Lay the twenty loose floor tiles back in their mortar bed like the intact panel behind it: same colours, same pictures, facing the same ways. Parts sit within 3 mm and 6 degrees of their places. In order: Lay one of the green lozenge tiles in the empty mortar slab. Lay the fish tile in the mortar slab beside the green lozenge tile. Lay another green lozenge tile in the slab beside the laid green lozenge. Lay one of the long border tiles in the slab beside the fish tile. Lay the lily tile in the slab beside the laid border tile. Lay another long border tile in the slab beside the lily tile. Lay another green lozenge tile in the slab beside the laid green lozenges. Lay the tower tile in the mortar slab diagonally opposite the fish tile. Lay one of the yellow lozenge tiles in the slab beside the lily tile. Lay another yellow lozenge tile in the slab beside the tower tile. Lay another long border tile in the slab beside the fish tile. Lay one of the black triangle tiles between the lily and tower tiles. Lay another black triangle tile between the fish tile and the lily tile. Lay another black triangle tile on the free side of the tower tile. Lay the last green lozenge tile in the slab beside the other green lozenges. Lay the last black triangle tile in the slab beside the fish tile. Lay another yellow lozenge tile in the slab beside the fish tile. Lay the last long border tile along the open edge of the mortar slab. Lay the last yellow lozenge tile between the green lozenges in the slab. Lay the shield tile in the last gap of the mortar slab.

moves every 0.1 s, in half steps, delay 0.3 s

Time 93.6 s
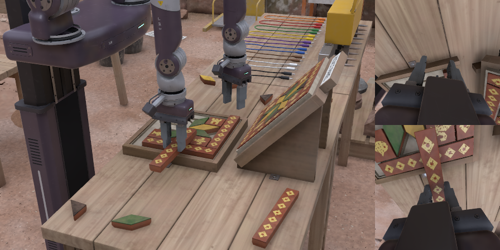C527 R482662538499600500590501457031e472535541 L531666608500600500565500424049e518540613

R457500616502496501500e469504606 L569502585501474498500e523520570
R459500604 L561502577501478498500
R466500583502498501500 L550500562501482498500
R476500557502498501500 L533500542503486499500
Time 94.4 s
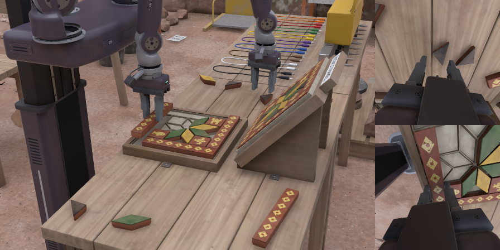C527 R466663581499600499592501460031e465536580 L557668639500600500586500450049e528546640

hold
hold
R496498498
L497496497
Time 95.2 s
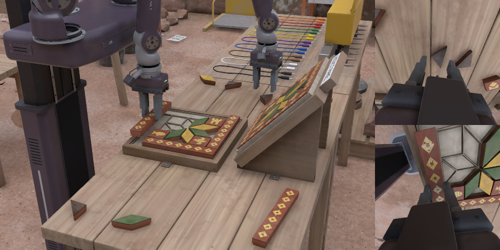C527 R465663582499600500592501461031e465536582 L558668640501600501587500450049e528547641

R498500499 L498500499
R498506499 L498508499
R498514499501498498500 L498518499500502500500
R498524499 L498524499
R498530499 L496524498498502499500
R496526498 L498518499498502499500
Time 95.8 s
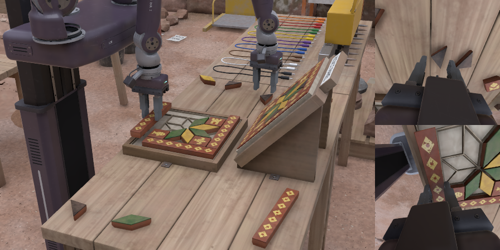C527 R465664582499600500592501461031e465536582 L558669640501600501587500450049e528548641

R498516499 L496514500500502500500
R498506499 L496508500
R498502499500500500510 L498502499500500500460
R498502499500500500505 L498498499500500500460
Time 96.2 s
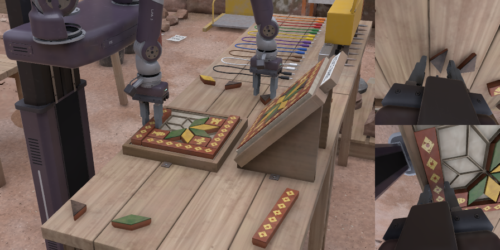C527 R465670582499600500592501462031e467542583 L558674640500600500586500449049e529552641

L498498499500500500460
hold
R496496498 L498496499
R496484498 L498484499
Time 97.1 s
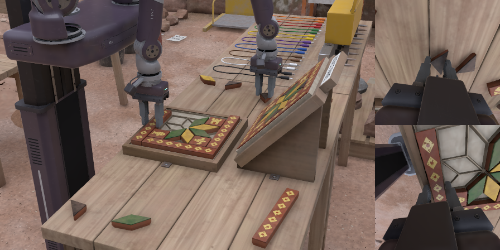C527 R465668582499600500592501461036e467541582 L558672640500600500586500449032e529551641

R462498409500568500500 L452472428500496500500
R457500394500580500500 L443478418500496500500
R455504389498584499500 L440486415500494500500
R453506388498584499500 L441492413
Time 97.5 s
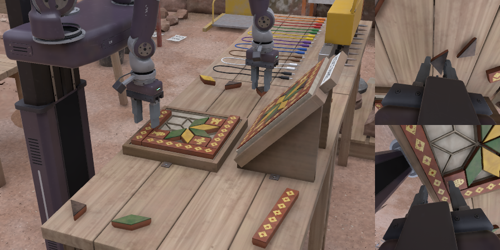C527 R461664572499600500580501440050e467538574 L553664633501600500586499450032e526542636

R451506389497586501500 L440496415499494502500
R452506390497586501500 L440498415
R453506388497586501500 L438500414498494499500
R453506388497584501500 L438502414498494499500
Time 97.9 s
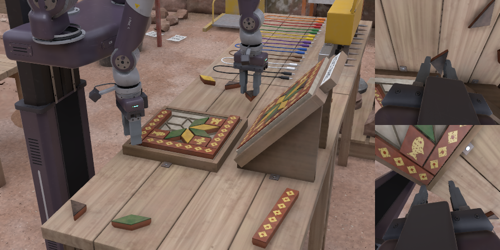C527 R453665551500600502534502406050e466539547 L541661615501600501588499453032e521537621

R455506389497584501500 L442502415
R453506388497586503500 L443502414497496501500
R456504387497586503500 L442502415497494501500
R457502389497584501500 L441502417497494501500
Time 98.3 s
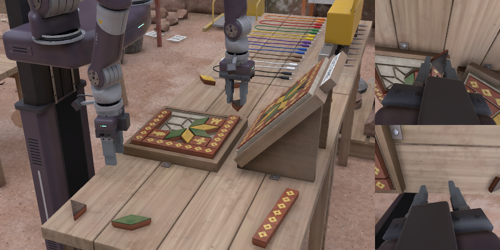C527 R443666529501600502474502403050e452540519 L529661598501600500590499456032e513536607

R460502397497578501500 L445502423
R463500411499566502500 L454500433498496499500
R475500436499550502500 L466500451
R484498459498532499500e485502474 L478500469499498502500e484504487
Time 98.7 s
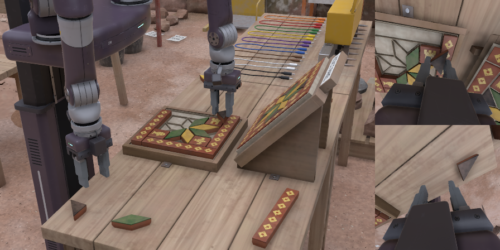C527 R434668506501600501423501436050e434541504 L517662580501600500591499459032e503537593

R494498482498516499500e492500482 L490500487
Re497500492
L499498502
hold
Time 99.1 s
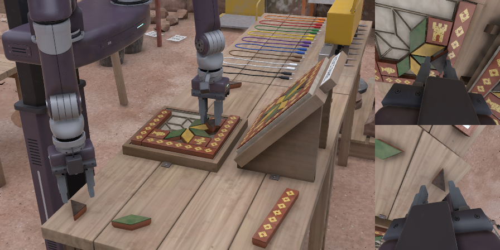C527 R428668492500600501405500468050e427541498 L509662569501600499592499461032e496538587

hold
hold
hold
R501496503 L500500504
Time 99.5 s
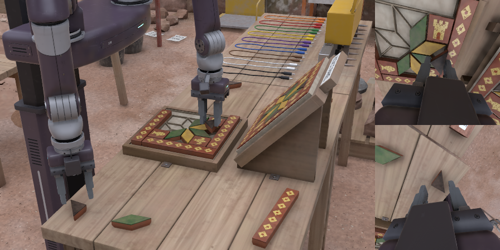C527 R428668491500600501405500470050e427541497 L509662568500600499592499461032e495538586

hold
L500498504
hold
R498498504
hold
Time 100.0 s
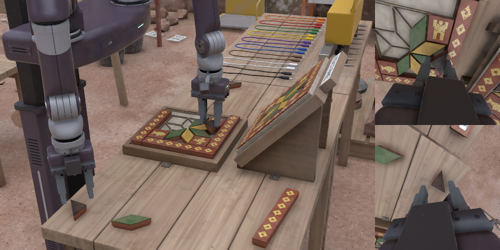C527 R429668491500600501405500470050e427541497 L509662568500600499592499461032e496539586

R500504504 L499504502
R500514506 L499510502
R499520508500502500500 L501518503
R497522507 L501520503498498499500
R498520506 L498520504
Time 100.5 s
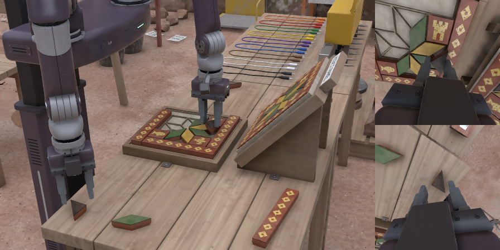C527 R429669491500600501405500470050e427541496 L509663568500600499592499461032e496539586

R498518504 L498516504
R499512502 L498510504
L499504502
R498500504500500500460 L499502502500500500510
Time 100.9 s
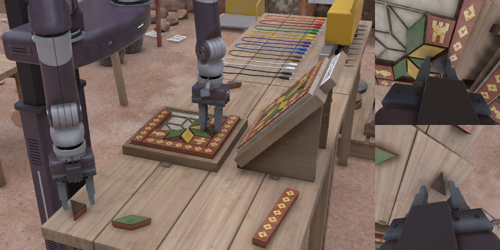C527 R428674492500600501404500471050e427546495 L510667569500600499592499462032e497543586

R498498504500500500460 L499500502500500500506
R499498502500500500460
R499498502498500499490
R501490503498500499490 L499492502
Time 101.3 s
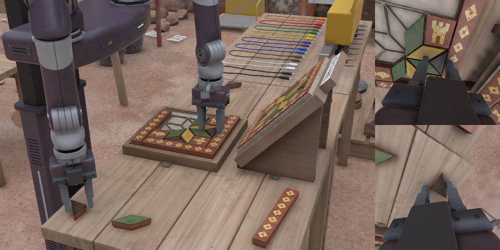C527 R428675492500600501404500471032e428548495 L510668569500600499592499462041e497544585

R499478502500500500490 L499478502
R503464508500498500500 L503472510500502500500
R511456520500494500500 L510480523500504500500
R528456537500488500500 L523490540500508500511
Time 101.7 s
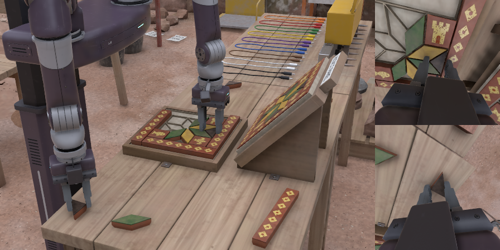C527 R429674492500600501404500471032e428547495 L510667568500600499592499462038e497544585

R543460554500482500500 L537496558500514500500
R557468571500476500500 L552500573500518500500
R566476586500470500500 L566502588501520498500
R573484597503466499500 L574504593503522499500
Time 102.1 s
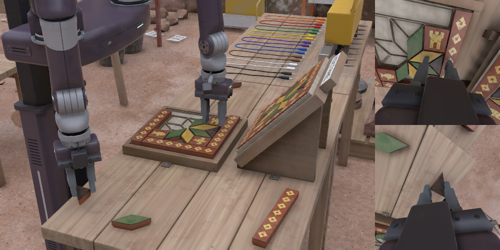C527 R432666497500600500406500465032e430540499 L513664574500600499591499458049e499540588

R576490598503464499500 L580506595502522501500
R576496598501464498500 L584508591502522501500
R574500598501464498500 L587508588501522498500
R575500596503466497500 L591506583501522498500
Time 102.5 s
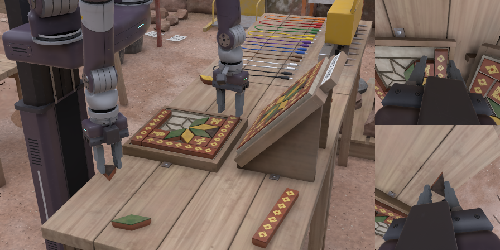C527 R446661514499600500416499446032e446534510 L527665591500600500583499445049e510540600

R575502596503466497500 L595506580501522498500
R575502596503466499500 L596504576501522498500
R575502596503464499500 L600504573501520498500
R573502591503466499500 L597502568500518500500
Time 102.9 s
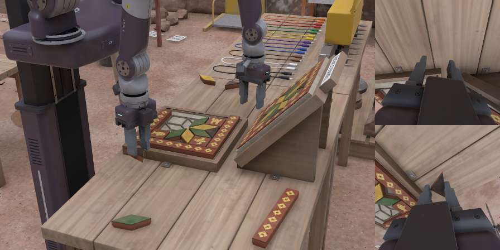C527 R462661533499600500432499427032e463534530 L546667609500600499574500433049e521544616

R566502581501470498500 L590500559501518498500
R553502565501476498500 L572498545501514498500
R534502544501482498500 L549498529501510498500
R517502522501490498500 L526498515
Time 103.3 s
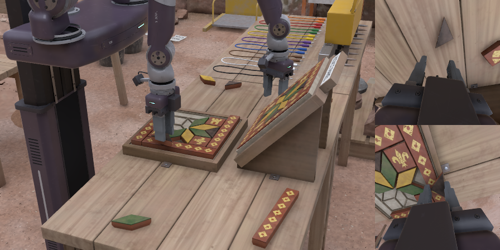C527 R478662552499600500451500413032e473535550 L566668624499600499564500423049e527551630

R503500508
hold
R498498499
hold
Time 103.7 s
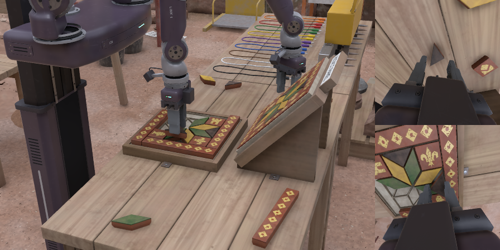C527 R485662560500600500461500408032e476536560 L575668630500600499559499419049e530557635

hold
hold
hold
hold
R495500496 L497496497
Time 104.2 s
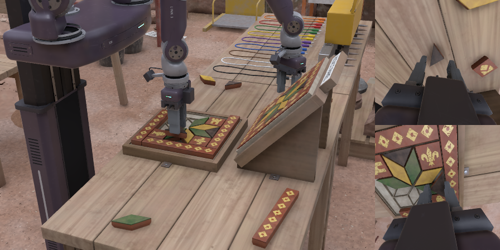C527 R485662560500600500461500408032e477535560 L575668629500600499559499419049e530557635

hold
L497496497
hold
hold
R496506500 L497508501500502500500
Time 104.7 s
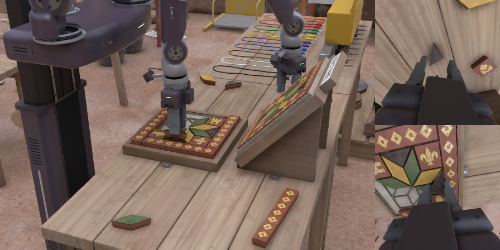C527 R484663560500600500461500408032e477536560 L575668629500600499559499419049e530557635

R494514500 L497520501
R494520500501498498500 L499526502501502498500
R496522498e499524497 L500524500e503516499
R496520498500500500500e496522498 L498518499e503512497
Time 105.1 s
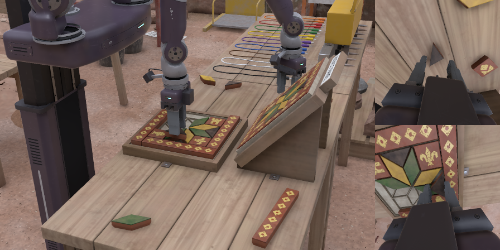C527 R484663560500600500461500408032e477536560 L575669629500600499558499419049e530558635

R498512499 L496514500
R496506498 L498508499
R498502499500500500510 L498502499500500500460
R498500499500500500506 L498498499500500500460
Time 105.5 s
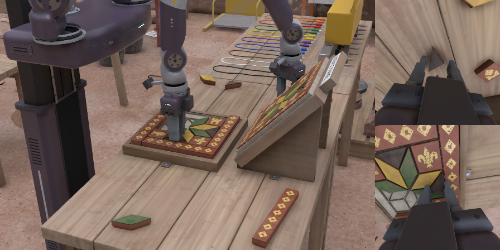C527 R484668560500600501462500408032e477541559 L575674629501600500558499418049e530562635

L498498499500500500462
hold
R498496499 L496496500
R498486499 L496484500
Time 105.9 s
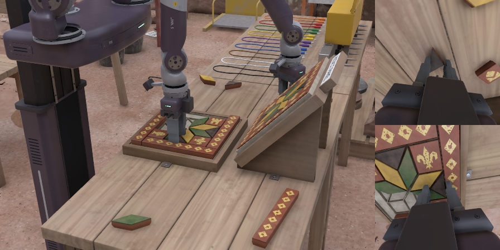C527 R484669560500600501462500408038e478542560 L575675629501600500558499418032e530564635

R497474497 L496470498500502500500
R492476484 L484458491500506500500
R488484471500498500500 L471456486500510500500
R490492477 L477468488
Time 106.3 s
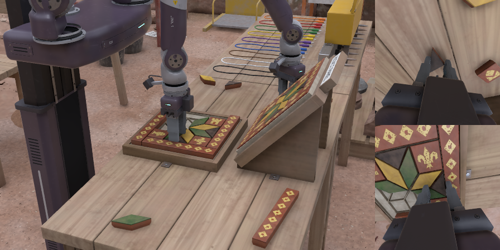C527 R484667560500600501462500408038e477541560 L575673629501600500558499418032e530563635

Re515496491
Re529498499 L496498498e498502499
Re538500498 Le496504498
R498500499 L500498500500502500500
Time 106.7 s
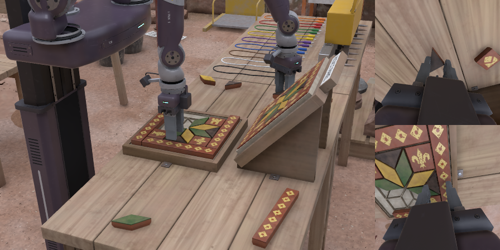C527 R483664556500600501462501407038e476537556 L571666627501600500554499416032e529553634

hold
hold
R493498486501500498512 L483492493500504500500
R484500450500498500500 L453482478500516500500
